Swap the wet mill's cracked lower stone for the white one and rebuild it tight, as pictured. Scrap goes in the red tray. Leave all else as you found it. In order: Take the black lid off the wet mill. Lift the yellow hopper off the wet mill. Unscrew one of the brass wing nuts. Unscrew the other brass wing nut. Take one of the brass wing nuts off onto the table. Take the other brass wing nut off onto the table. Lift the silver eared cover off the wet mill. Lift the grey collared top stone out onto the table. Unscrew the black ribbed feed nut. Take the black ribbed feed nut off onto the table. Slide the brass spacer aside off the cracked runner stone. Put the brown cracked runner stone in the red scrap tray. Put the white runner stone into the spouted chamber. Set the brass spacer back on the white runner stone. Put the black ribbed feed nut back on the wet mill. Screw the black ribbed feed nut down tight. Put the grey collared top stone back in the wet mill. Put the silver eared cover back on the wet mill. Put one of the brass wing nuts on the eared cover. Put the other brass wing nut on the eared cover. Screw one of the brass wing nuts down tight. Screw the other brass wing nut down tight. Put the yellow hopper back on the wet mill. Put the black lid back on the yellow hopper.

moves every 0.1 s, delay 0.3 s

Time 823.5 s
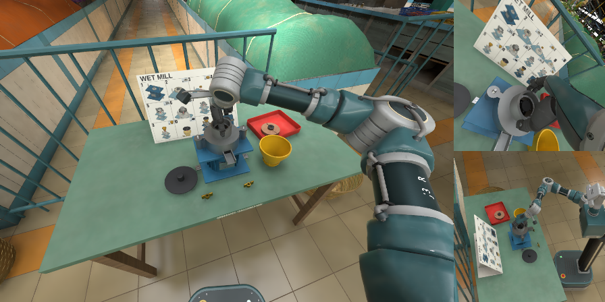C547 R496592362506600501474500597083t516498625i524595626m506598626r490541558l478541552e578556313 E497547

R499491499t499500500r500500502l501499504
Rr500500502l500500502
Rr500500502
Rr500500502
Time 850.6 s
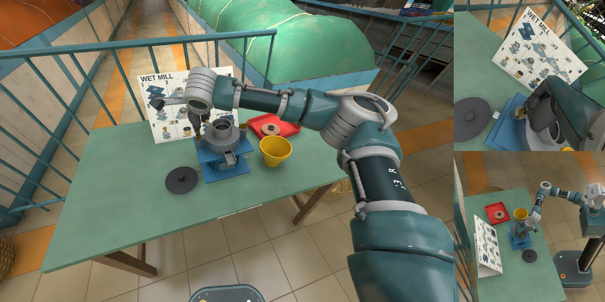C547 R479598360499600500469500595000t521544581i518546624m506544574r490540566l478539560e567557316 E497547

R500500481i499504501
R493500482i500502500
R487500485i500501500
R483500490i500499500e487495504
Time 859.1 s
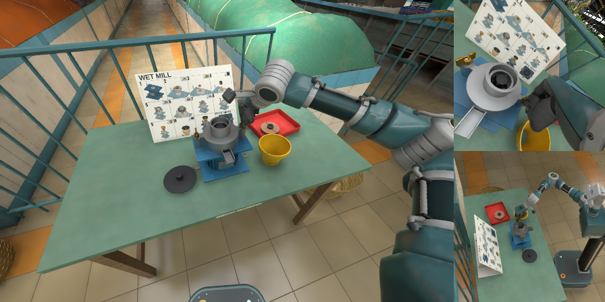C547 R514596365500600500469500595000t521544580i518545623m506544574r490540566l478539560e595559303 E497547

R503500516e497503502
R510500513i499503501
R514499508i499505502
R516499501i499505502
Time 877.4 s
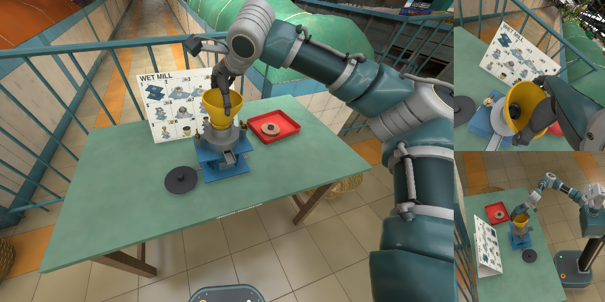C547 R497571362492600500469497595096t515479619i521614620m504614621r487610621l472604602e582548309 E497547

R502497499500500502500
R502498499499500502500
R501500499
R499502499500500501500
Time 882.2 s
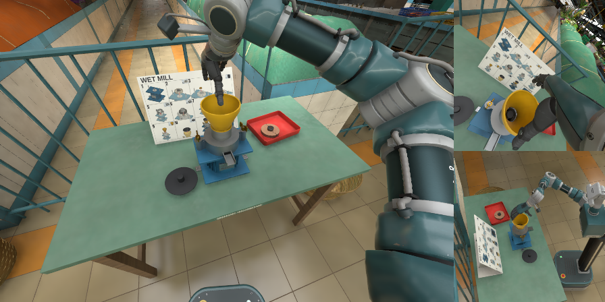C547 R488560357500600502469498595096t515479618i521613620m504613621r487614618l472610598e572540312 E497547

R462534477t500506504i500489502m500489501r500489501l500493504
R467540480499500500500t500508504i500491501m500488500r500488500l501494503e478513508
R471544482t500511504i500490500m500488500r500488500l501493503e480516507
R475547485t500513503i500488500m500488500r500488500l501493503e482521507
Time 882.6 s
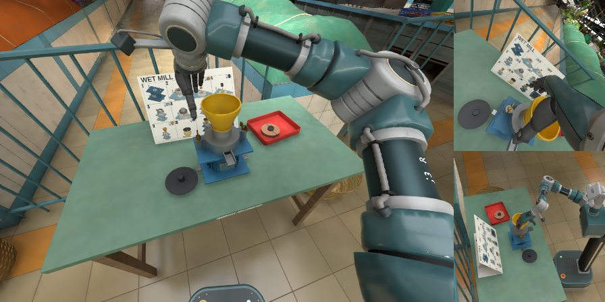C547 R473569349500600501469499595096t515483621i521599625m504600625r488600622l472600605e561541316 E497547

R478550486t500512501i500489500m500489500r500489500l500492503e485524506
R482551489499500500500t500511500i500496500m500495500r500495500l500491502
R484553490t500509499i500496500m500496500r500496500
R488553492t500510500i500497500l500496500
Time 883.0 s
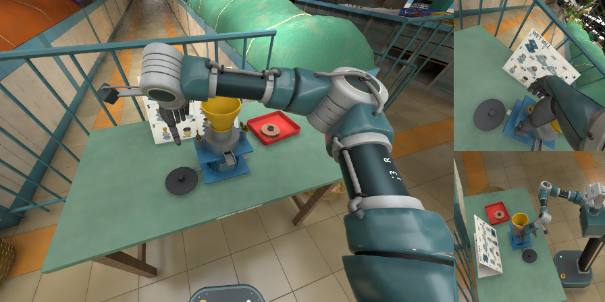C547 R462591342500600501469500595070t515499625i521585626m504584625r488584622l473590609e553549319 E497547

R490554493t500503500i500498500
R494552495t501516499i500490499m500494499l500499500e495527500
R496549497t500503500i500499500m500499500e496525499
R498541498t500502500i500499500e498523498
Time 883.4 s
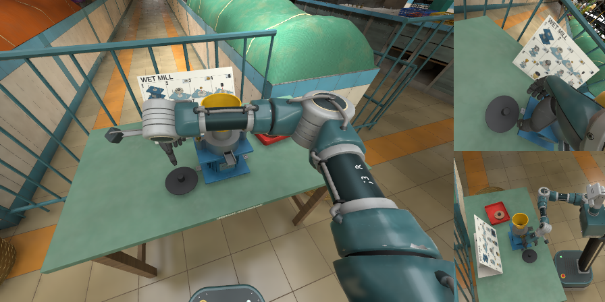C547 R458610339501600500469500595059t515508625i521582626m504582625r488582622l473584609e549561320 E497547

R499534498t500497500i500505500e499520498
R499523499t500499500e499511499
R500515499m500501500
R499506499
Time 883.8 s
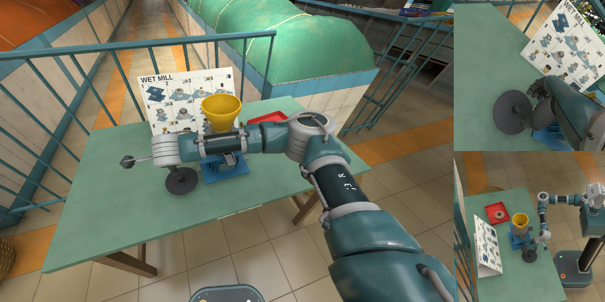C547 R457628339500600500469500595053t515512624i521580625m504581625r488582622l473584609e547571319 E497547

hold
hold
hold
hold
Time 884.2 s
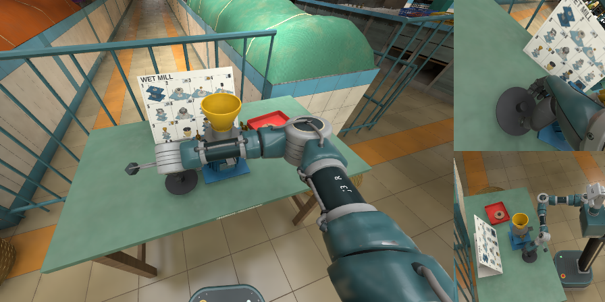C547 R457632339500600500469500595054t515512624i521582625m504581625r488582622l473584609e547572319 E497547

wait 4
R499506500t500505500i500495500m500495500r500495500l500496500
R499512500t500511500i500489500m500489500r500489500l500491500
R499517500t500512500i500488500m500488500r500488500l500489500
R499517500t500511500i500488500m500488500r500488500l500490500
R499515499t500510500i500488500m500488500r500488500l500489500
R499510499t500510500i500489500m500489500r500489500l500489500
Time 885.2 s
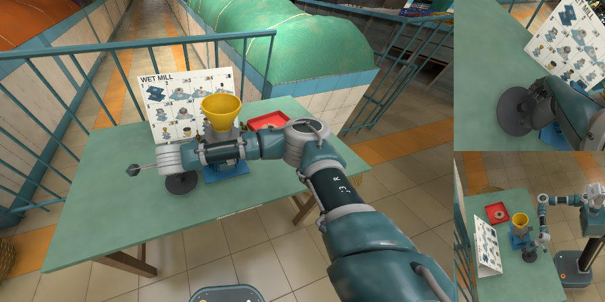C547 R457636339500600500469500595037t515521625i521572625m504572625r488573622l473576609e546575319 E497547

R500505499t500509500i500495500m500494500r500495500l500495500
Rt500501499i499500500m500498499r500495500l500494500
R500502498500500500500t500507497i500498499m501497498l500495500
Rt501512496i500494498m501495498
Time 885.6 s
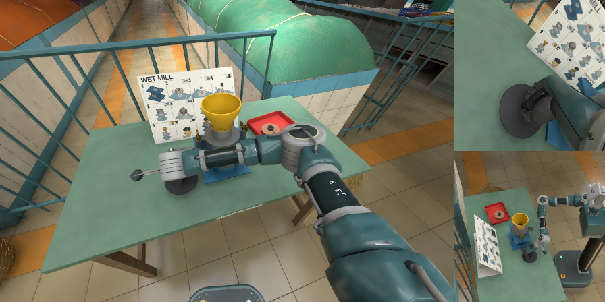C547 R456640339500600500469500595019t515528625i521561626m504563626r488561622l472564610e546577318 E497547

Rt501516496i500493498m501495498
Rt501515496
Ri499493498m500493498r500499500
hold
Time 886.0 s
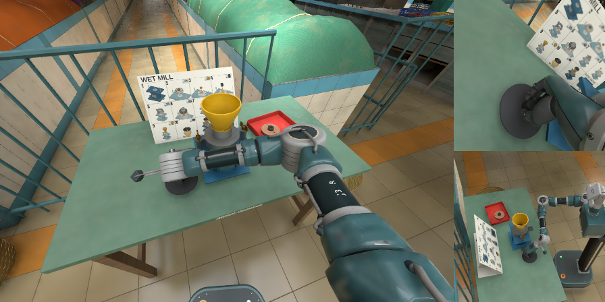C547 R457640339500600500469500595018t516530624i521561625m504564626r488557622l472558610e546577318 E497547

hold
R500491499
R500478499e501487502
R499461500e502476504
R499450500t500510497i500495498m500494497e502472504
R500444500t500511497i500494498e503470503
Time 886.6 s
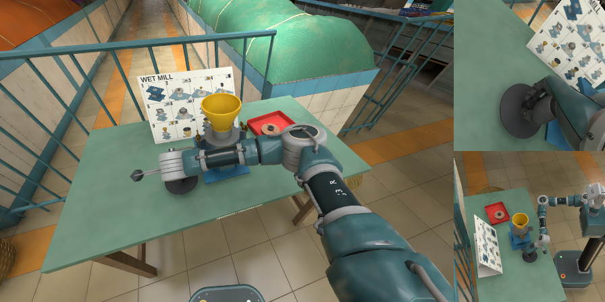C547 R457635339500600500469500595018t516530624i521561625m504564626r488556622l472558610e547576318 E497547

R501443500t500513496i500493498m501493497e504468502
R502443501t500515496i499493498
R504444502
R507443504
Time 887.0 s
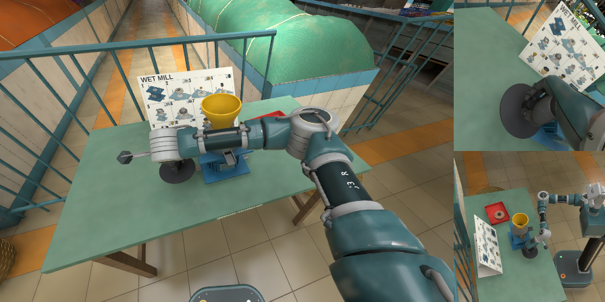C547 R457615339500600500469500595018t516529624i522561625m503563626r488556622l472558610e548563320 E497547

R509445505t500514496e508470497
R511445507
R513446508
R516448510
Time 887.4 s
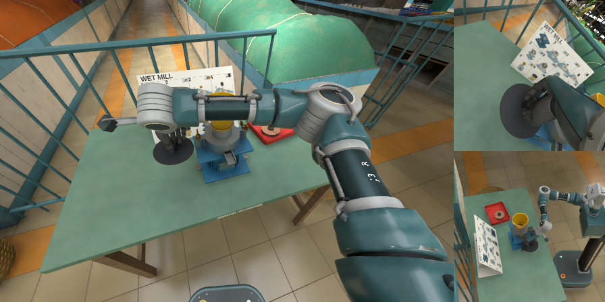C547 R460592341500600500469500595018t515530624i521561625m504564626r488556622l472558610e550551319 E497547

R518448511
R521449513
R523451514e514478492
R527454516
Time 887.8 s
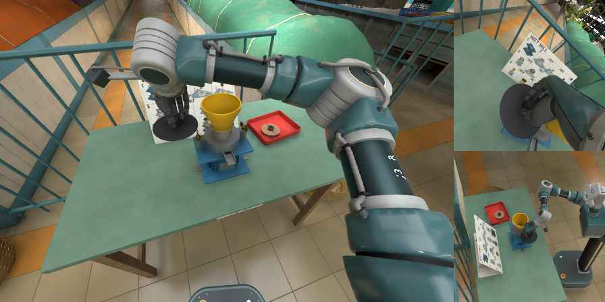C547 R467568346500600500469500595018t515530624i521561625m504564626r488556622l472558610e555541317 E497547

R530457518
R534464521
R537471523
R538487523
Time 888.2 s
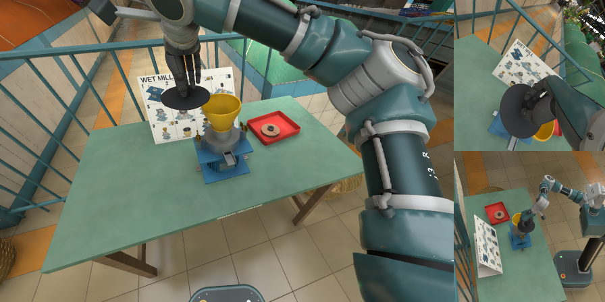C547 R479550353500600500469500595018t515530624i521561625m504564626r488556622l472558610e561533314 E497547

R536504521
R528524516e524517497
R519536511e522521498
R510538505e517521499
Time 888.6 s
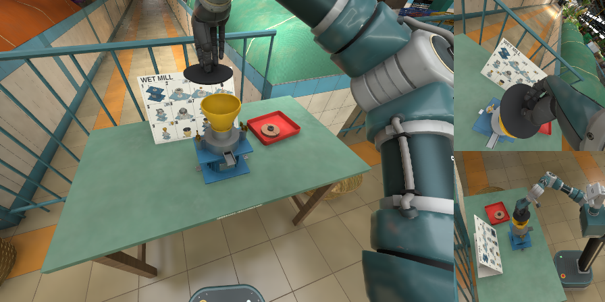C547 R493546362500600500469500595018t515530624i521561625m504564626r488556622l472558610e569534311 E497547

R504533502
R500523500
R499515499
R499507498
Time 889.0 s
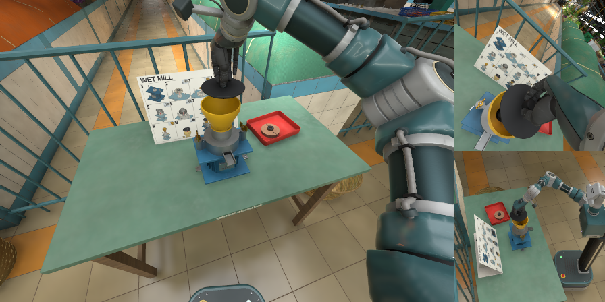C547 R498560365500600500469500595018t515530624i521561625m504564626r488556622l472558610e577542311 E497547

hold
hold
hold
hold
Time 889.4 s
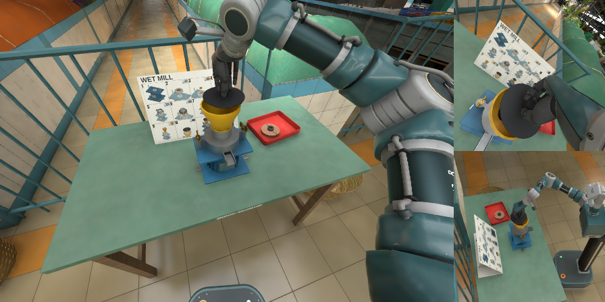C547 R499564365500600500469500595018t515530624i521561625m504564626r488556622l472558610e578544311 E497547

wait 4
R498499498
R497500497
R496500495
R496501494
R496500494
R496500495
R496500495501500500500
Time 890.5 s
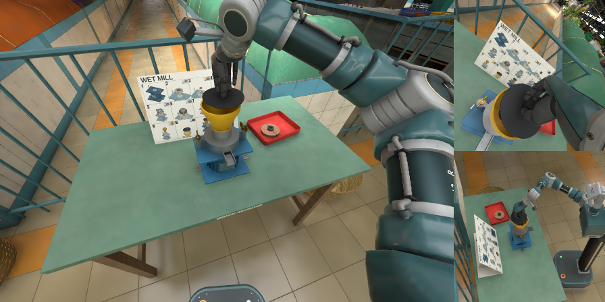C547 R498565364500600500469500595018t515530624i521561625m504564626r488556622l472558610e577545311 E497547

R496501495
R496501495
R497502497
R498504498
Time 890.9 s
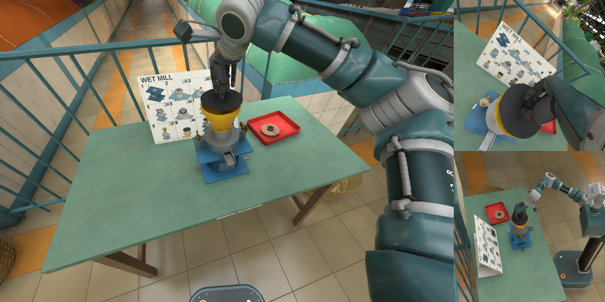C547 R497565363500600501469499595018t515530624i521561625m504564626r488556622l472558610e577545311 E497547

R499505499
R500504499
R499503499
R499503499
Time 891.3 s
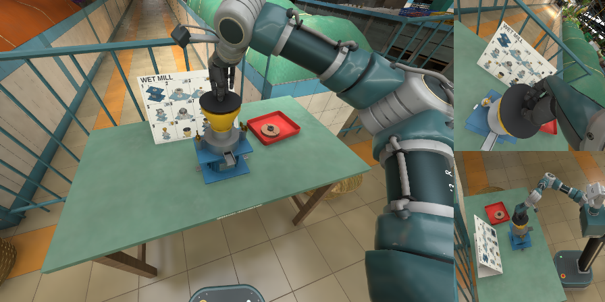C547 R496567362500600501469499595018t515530624i521561625m504564626r488556622l472558610e577546311 E497547

hold
hold
Rt499511497i500494498
R499499499t500504499i500498499m500497499
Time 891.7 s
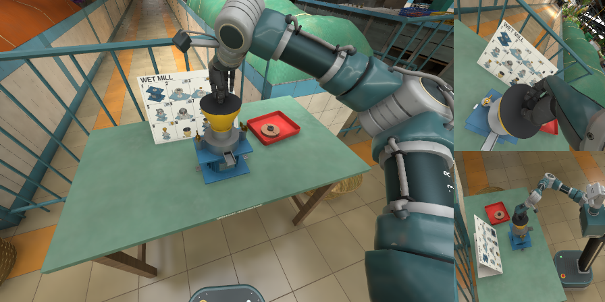C547 R496568362500600501469499595018t515530624i521561625m504564626r488556622l472558610e578546311 E497547

R499498499t500499500i500501500m500501500
R499497498t500499500i500502500r500502500l500502500
R499497498t500499500i500502500m500502500r500503500l500503500
R499496498t500498500i500502500m500502500r500504500l500504500
R499489499t500495500i500506500m500505500r500506500l500506500
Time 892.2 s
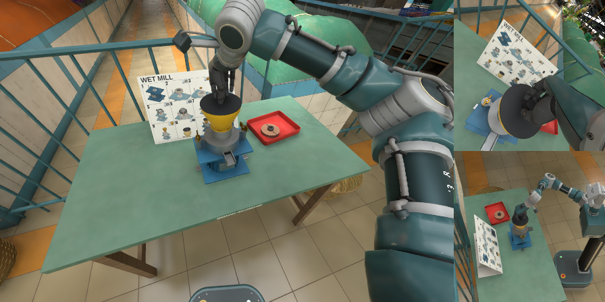C547 R496568362500600501469499595021t515527624i521563625m504565626r488557622l472559610e578546311 E497547

R500480498t500491500i500511500m500510499r500512500l499513500
R508475495t500486500i500516500m500514499r500516500l500520500
R519475491t500484500i500518500m500516499r500520500l499522500e513488491
R534479486t500482500i500518500m500517500r500522500l500519498
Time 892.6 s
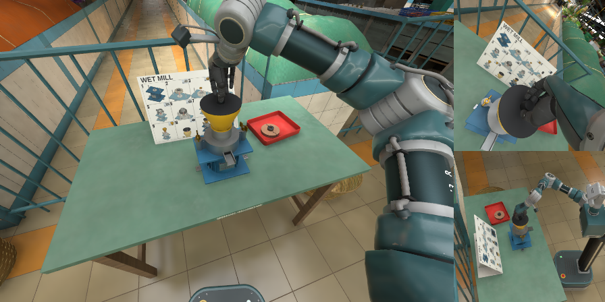C547 R496564362500600501469499595031t515523625i521568625m504570626r488564622l472566610e577544311 E497547

R544485481t500485500i500515500m500514500r500519500l501513497
R547492479t500491500l501508497
R545496480
R538499484
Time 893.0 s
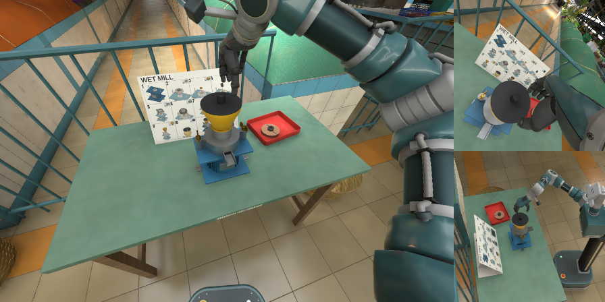C547 R512555356500600501469499595076t515501625i522592625m504592625r487592622l472593608e587542306 E497547

R530500487
R520500490
R512500493
R505500496
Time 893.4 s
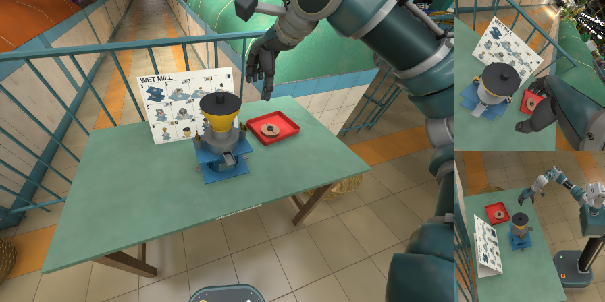C547 R526555350500600501469499595080t515499625i522594625m504594625r487594622l472596607e599545297 E497547

R501500498
hold
hold
hold
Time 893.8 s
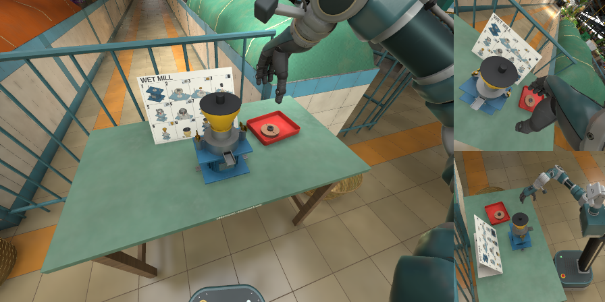C547 R529555349500600501469499595080t515499625i522594625m504594625r487594622l472596607e602546294 E497547

hold
hold
hold
hold
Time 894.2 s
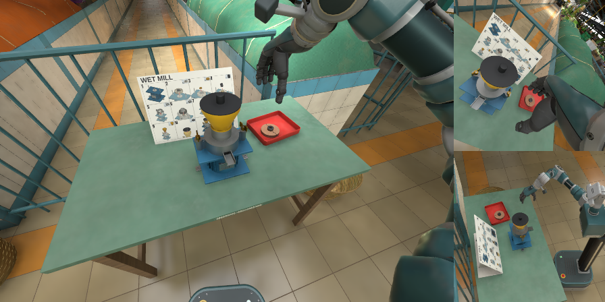C547 R529555349500600501469499595080t515499625i522594625m504594625r487594622l472596607e602546294 E497547

hold
hold
hold
hold
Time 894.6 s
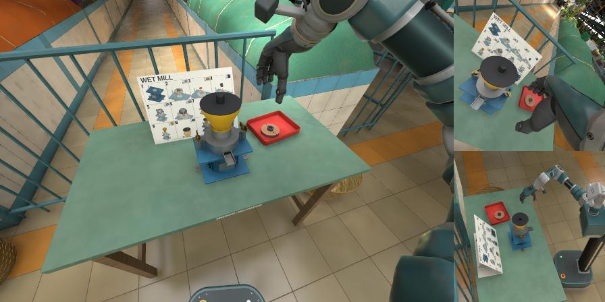C547 R529555349500600501469499595080t515499625i522594625m504594625r487594622l472596607e602546294 E497547

done
